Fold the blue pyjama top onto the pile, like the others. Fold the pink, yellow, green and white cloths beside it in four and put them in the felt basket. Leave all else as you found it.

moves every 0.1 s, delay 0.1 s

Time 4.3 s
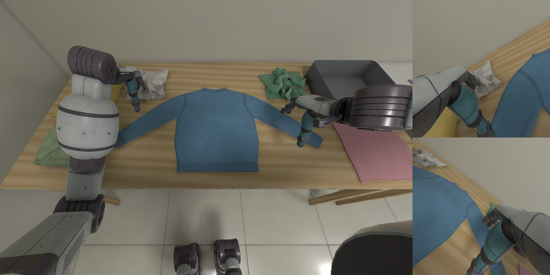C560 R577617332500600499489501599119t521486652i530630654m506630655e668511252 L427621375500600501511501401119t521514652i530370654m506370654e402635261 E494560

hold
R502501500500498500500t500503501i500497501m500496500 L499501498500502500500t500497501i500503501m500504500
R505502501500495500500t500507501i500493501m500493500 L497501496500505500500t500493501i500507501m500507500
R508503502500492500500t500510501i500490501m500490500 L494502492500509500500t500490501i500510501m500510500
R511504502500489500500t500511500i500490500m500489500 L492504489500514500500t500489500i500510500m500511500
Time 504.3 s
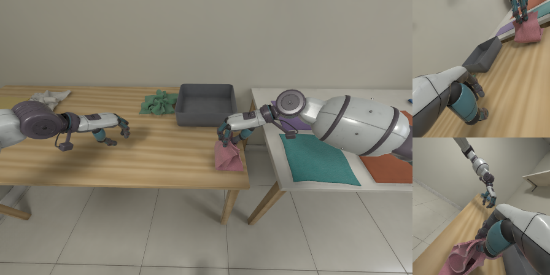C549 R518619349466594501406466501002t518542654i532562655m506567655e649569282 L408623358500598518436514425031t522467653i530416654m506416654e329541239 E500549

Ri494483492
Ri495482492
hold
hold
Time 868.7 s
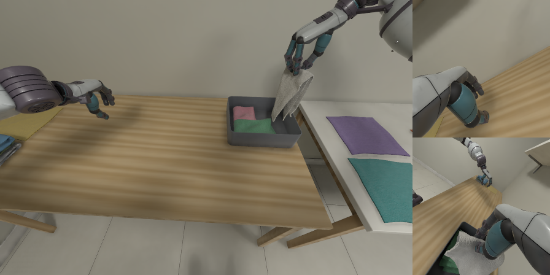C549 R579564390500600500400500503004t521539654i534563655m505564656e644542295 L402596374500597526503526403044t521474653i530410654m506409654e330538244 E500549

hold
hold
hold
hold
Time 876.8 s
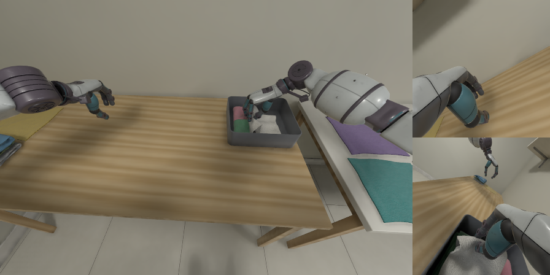C549 R550624392483599500402483504004t521539653i534563655m505564657e637570296 L402596374500597526504526403044t521474653i530410654m506409654e330538244 E500549

R489513500500500504500
R489514499500500503500
R489515499500500503500
R490514500500500503500
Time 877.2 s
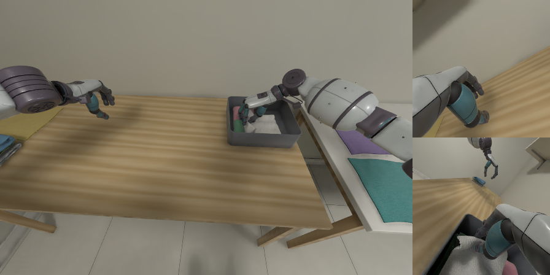C549 R545630391479598501402479504004t521540653i534563655m505564657e635575296 L402596374500597526503526403044t521474653i530410654m506409654e330538244 E500549

R493513500500500502500
R495509500501500502500
R497504500
R499502499
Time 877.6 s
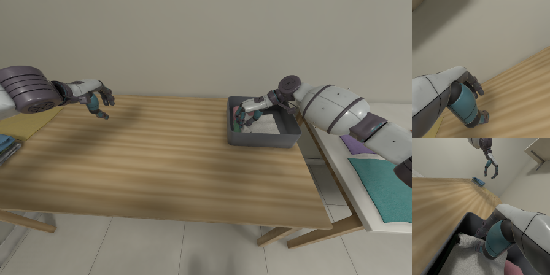C549 R542634391476597501403476504004t521540653i534563655m505564657e633579296 L402596374500597526503526403044t521474653i530410654m506409654e330538244 E500549

hold
hold
Ri495480491
R499499500499500499500t503522493i496488495m501495495
Rt501504498i498506499m501510498
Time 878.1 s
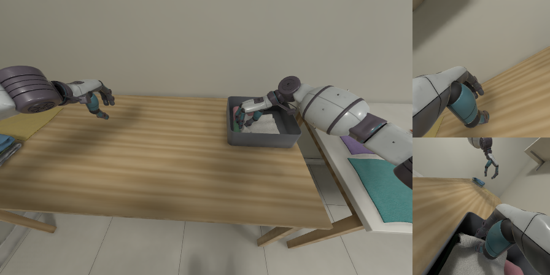C549 R542635391476597501403476504004t521540653i533563655m505564657e633579296 L402596374500597526503526403044t521474653i530410654m506409654e330538244 E500549

R499499500t502492500i499518500m501518498
R499499500500500499500t501490500i498520499
Rt501489501i498519499m500515499
R499498500t500494500i500508499m500507500
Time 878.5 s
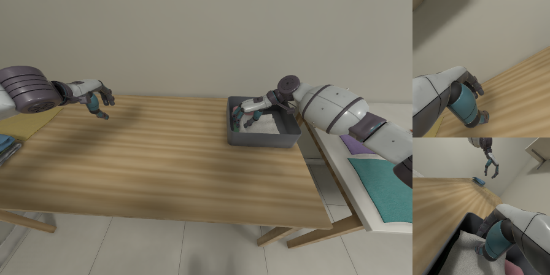C549 R542634391477597501403477504024t521535653i530579655m506580655e633579297 L402596374500597526503526403044t521474653i530410654m506409654e330538244 E500549

R500499500500500499500t500499500i500501500m500503500
R500499500m500499500
R499499500500500499500i500498500e501495502
hold
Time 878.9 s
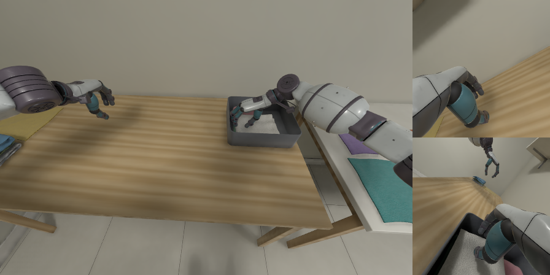C549 R542634391478598501402478504036t521530653i529586655m506586654e633578297 L402596374500597526503526403044t521474653i530410654m506409654e330538244 E500549

R500498500
hold
R500500500
hold
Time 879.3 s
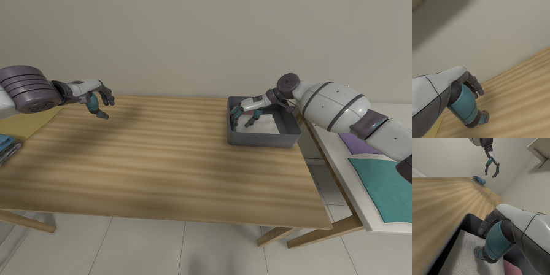C549 R541633391479598501402479504034t521530653i529585654m506586654e633577297 L402596374500597526503526403044t521474653i530410654m506409654e330538244 E500549

hold
R500494500500500499500
R499487500500500498500
R499479500500500498500
R499475500500500498500
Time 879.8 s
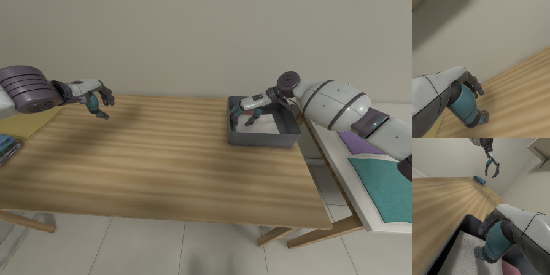C549 R541630391480598501402480504034t521530653i529585654m506586654e633575298 L402596373500597526503526403044t521474653i530410654m506409654e329538244 E500549

R501472500500500497500
R502472499e504483503
R504472498500500498500
R506472497
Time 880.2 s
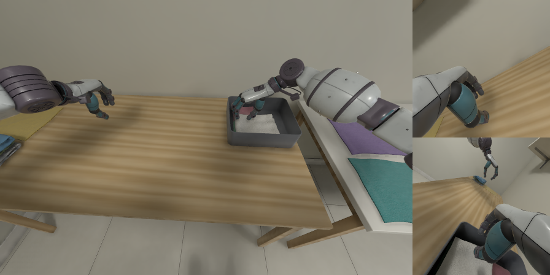C549 R542619391484599501401484504034t521531653i529585654m506586654e635570299 L402596373500597526503526403044t521474653i530410654m506409654e330538244 E500549

R506473496499500498500
R505472497499500498500
R504472498500500497500
R503473498500500497500e502483503
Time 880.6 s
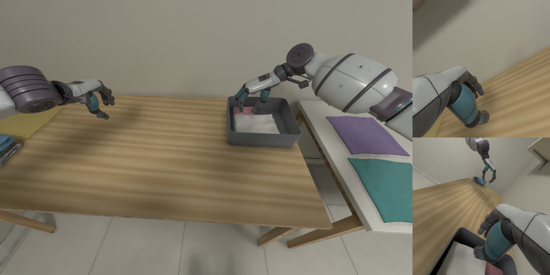C549 R544608390487599501401487504034t521531653i529585654m506586654e637564299 L402596374500597526503526403044t521474653i530410654m506409654e329538244 E500549

R503478498499500497500
R502484498499500498500
R501493499
hold
